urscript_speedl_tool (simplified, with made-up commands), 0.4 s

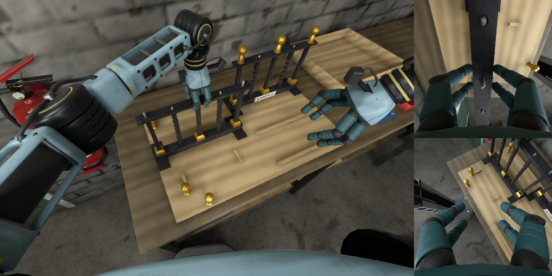R 248 342 263, -57 82 6, 10 0 100, 59, tips 18 -38 131, 19 37 131, -19 38 131, -19 -38 131. L -32 437 436, 0 100 0, 41 0 -91, 33, tips 18 24 130, 19 -25 131, -19 -25 131, -19 24 131. Base. Head -6 56. Camera 697, 0 83 55, 100 0 0

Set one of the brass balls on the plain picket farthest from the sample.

right: speedl(in_tool([0.000, 0.000, 0.000, 0.00, 0.00, 0.00]), a=5)
right: rq_move(119)
right: set_thumb([0.000, 0.000, 0.000])
right: set_index([0.000, 0.000, 0.000])
right: set_middle([0.000, 0.000, 0.000])
right: set_ring([0.000, 0.000, 0.000])
left: speedl(in_tool([-0.001, -0.001, -0.064, -0.01, 0.02, -0.01]), a=5)
left: rq_move(119)
left: set_thumb([0.000, 0.028, 0.003])
left: set_index([0.000, -0.029, 0.000])
left: set_middle([0.000, -0.031, -0.001])
left: set_ring([0.000, 0.029, 0.000])
set_base([0.000, 0.000, 0.000])
set_head([0.00, 0.00])
